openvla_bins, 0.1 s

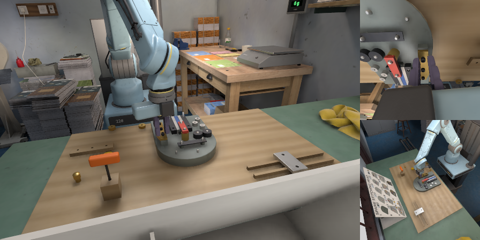R -43 27 562, 4 90 44, -91 21 -35, 15. Camera 349, -4 -90 -44

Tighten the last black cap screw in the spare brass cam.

127 127 129 126 88 108 52
